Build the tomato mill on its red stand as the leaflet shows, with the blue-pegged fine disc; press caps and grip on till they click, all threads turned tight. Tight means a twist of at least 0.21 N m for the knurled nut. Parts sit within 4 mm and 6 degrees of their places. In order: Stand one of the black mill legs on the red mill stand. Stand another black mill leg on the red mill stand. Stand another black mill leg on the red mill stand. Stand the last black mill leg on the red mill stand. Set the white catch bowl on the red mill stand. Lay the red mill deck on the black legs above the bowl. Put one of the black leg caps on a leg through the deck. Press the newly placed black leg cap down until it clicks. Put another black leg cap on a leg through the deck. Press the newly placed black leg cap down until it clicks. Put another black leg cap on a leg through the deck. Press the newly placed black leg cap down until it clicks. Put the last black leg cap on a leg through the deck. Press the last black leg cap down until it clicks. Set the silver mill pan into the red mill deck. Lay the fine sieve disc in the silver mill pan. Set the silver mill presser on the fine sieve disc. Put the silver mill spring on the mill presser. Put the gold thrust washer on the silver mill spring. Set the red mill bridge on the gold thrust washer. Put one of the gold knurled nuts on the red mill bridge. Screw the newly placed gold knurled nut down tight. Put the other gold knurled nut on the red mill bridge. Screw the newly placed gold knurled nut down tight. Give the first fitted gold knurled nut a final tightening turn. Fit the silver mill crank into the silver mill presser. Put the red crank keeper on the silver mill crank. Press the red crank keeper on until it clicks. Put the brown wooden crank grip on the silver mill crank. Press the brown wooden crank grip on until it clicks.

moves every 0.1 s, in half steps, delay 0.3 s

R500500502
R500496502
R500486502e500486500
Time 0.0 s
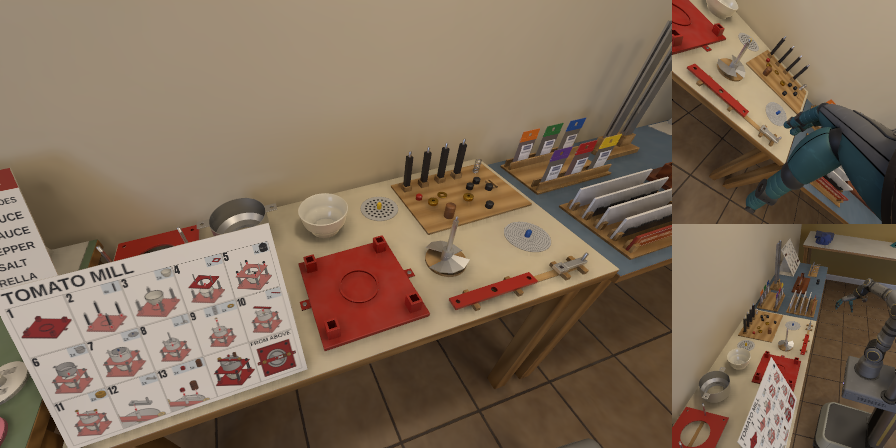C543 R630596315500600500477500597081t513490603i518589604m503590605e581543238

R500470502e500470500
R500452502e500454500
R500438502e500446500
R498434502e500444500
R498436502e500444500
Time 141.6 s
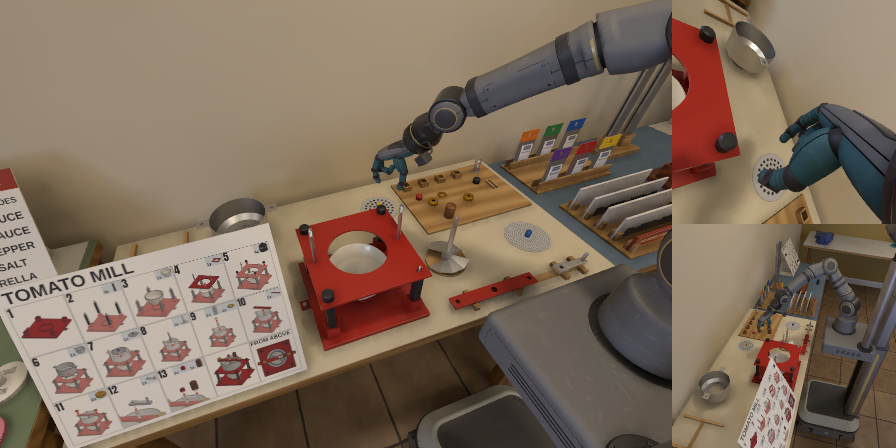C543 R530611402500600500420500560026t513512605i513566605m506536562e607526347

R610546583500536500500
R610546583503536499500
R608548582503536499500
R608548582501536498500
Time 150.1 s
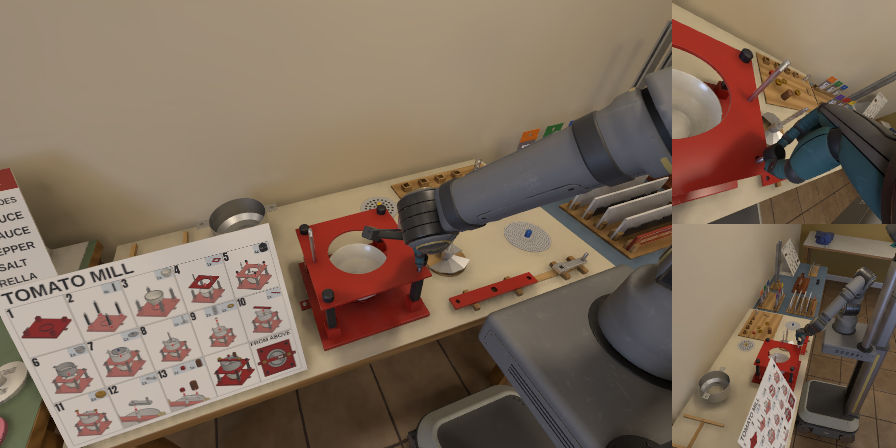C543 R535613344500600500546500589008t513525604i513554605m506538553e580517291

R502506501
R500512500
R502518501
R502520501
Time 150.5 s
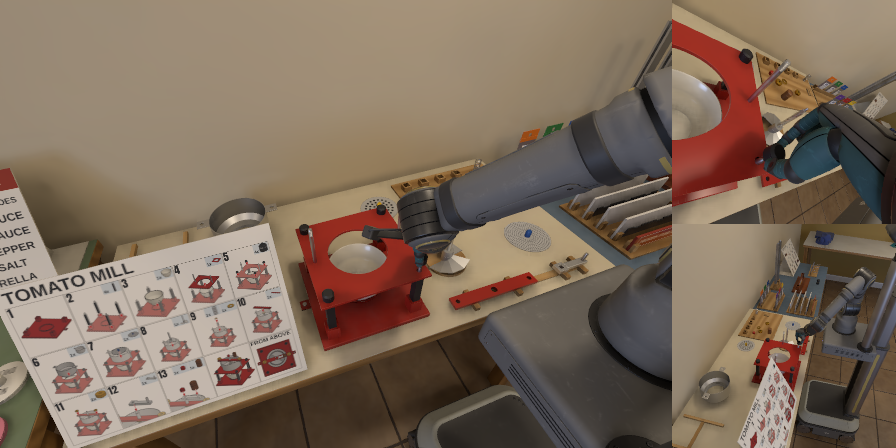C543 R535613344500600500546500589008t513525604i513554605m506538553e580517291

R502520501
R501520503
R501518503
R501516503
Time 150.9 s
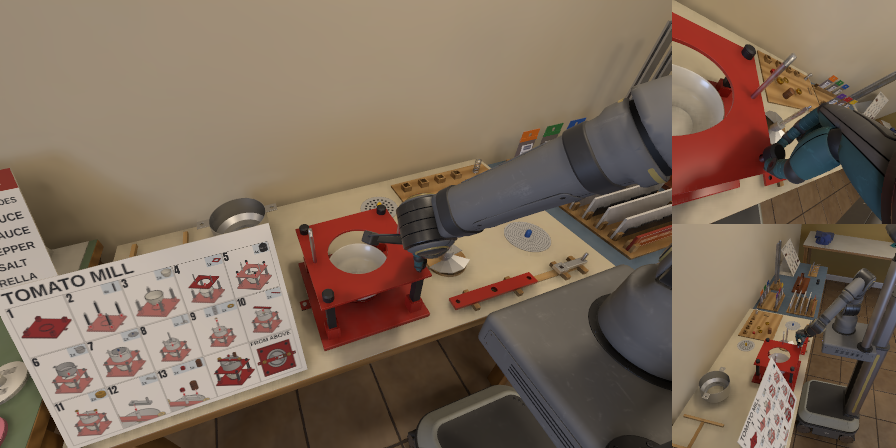C543 R535616344500600500546500589008t513525604i513554605m506538553e577518290

hold
hold
hold
hold
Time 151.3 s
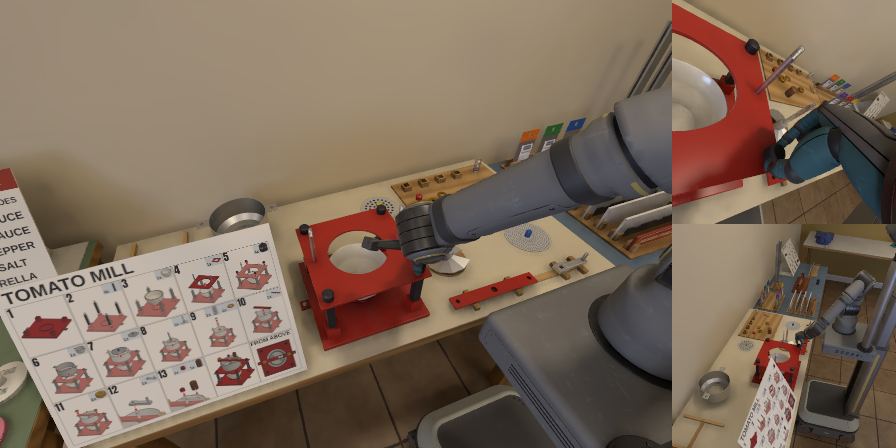C543 R535619344500600500546500589008t513525604i513554605m506538553e575520290

Rt501505499i501495499
R502498501t499500500i500499500
Rt500499500i500501500
Rt500498500i500502500
R501498503t500498500i500502500
Rt500497500i500502500
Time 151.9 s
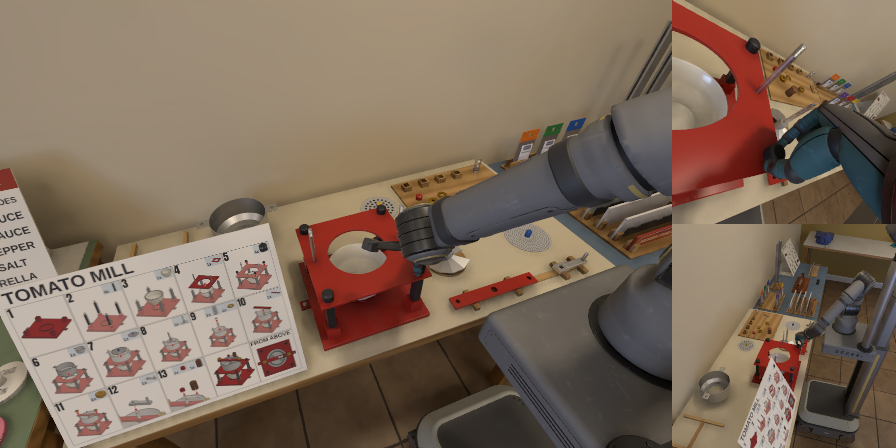C543 R535619344500600500546500589010t513524605i513555605m506538553e575520290

Rt500493500i500506500m500499503
Ri500505500m500499506
R501496503m500499506
R502484501m499500505
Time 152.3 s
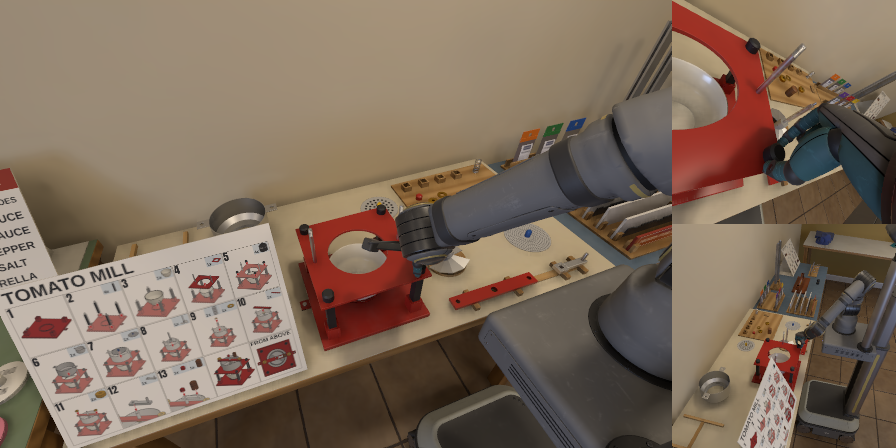C543 R535619344500600500546500589013t513522605i513557605m506538553e576520290

R502470501i500501500m499500504
R502464501
R504468508
R513482528
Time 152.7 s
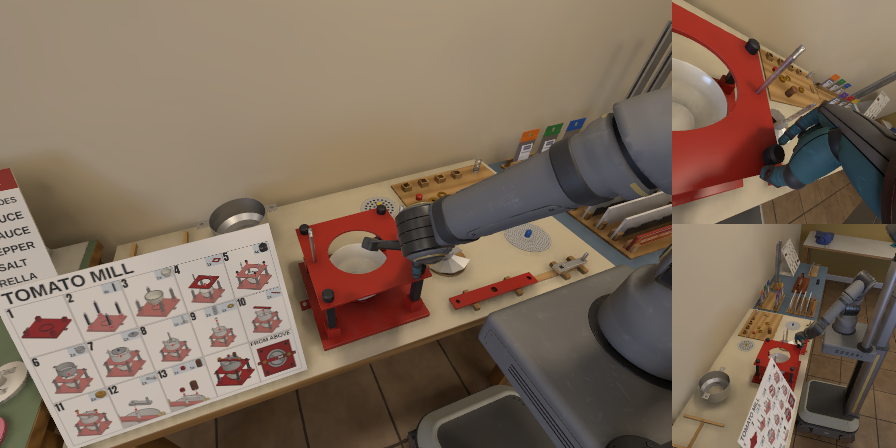C543 R535618344500600500546500589020t513516605i513562605m505536560e577519290

R522496544
R522510540
R514518526
R507522511
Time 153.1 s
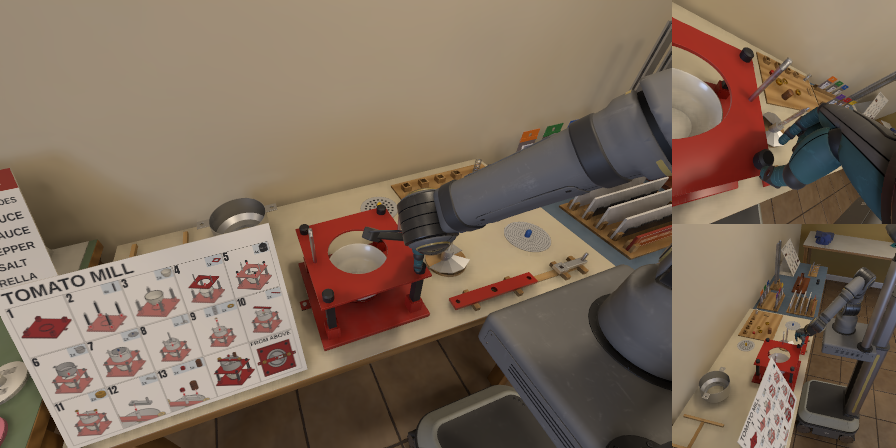C543 R535613345500600500546500589021t513516605i513563605m505536562e580517292

R502520505
R503518503
R502520501
R502520501
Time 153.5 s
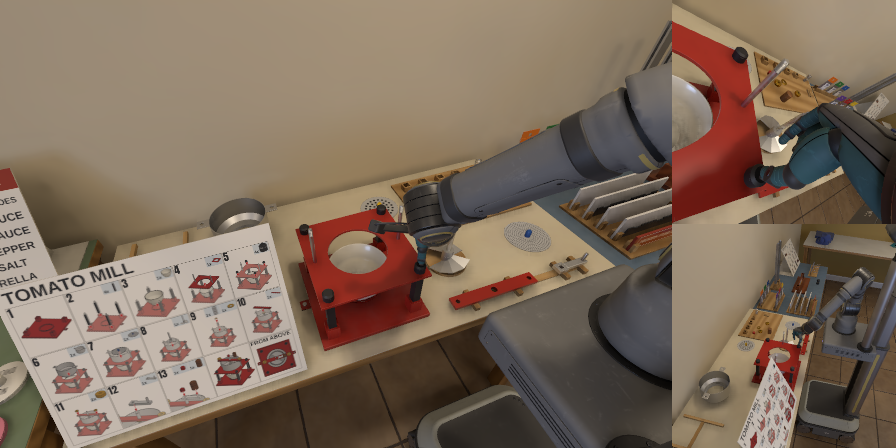C543 R538616349500600500546500589021t513516604i513563605m505536562e578518293

hold
hold
R502514501
R504496501t500500501
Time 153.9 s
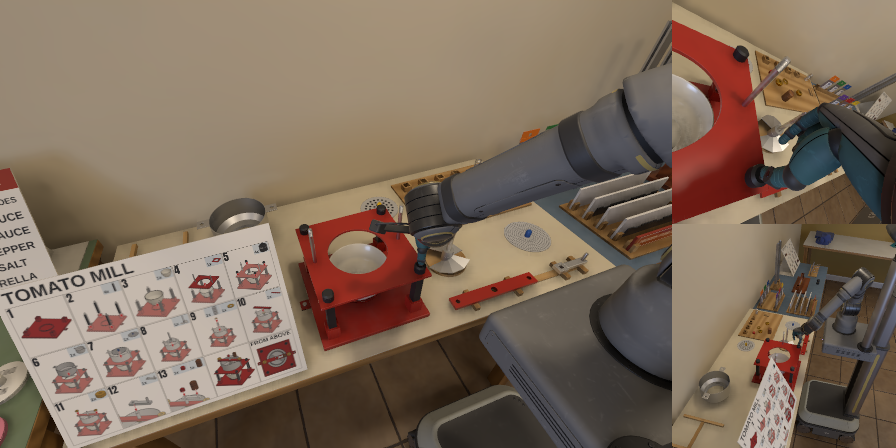C543 R538616349499600499546501589021t513516604i513563605m505536562e578517293

R504476506
R510460519503500499500
R516450538500498500500
R531462573495498502500
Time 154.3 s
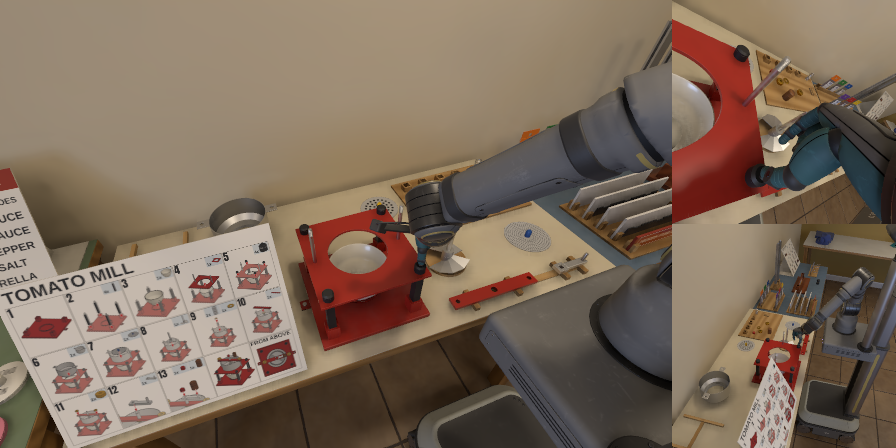C543 R538616349499600499546501589021t513516604i513563605m505536562e579517293

R542478605490496505500
R551492628487496506500
R557496636485496505500
R558498638487496506500
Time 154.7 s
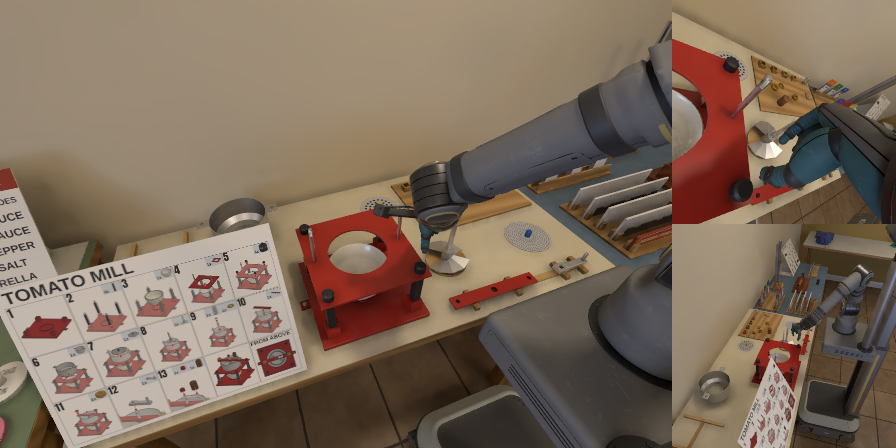C543 R541610356499600498545502589021t513516605i513563605m505536562e584514298

R556500636487496506500
R553500628489496507500
R549500616489496507500
R538500593492498505500
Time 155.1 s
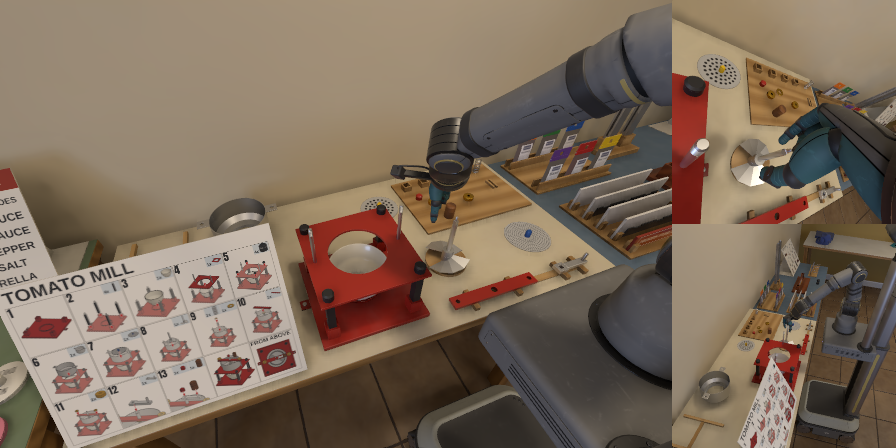C543 R549609376496599490543511590021t513516605i513563605m505536562e582515307

R529500571494498504500
R516500542
R509498522
hold
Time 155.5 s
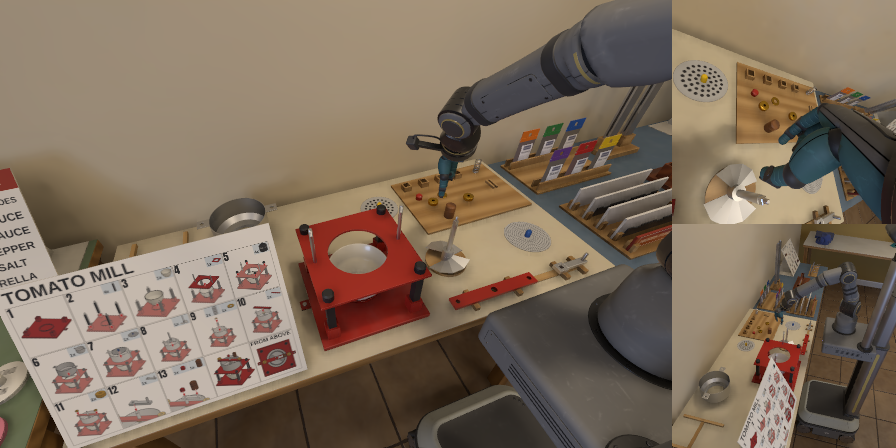C543 R557609393493598484541518589021t513516605i513563605m505536562e579517316

hold
hold
hold
Rt500497500i500504501m500500504
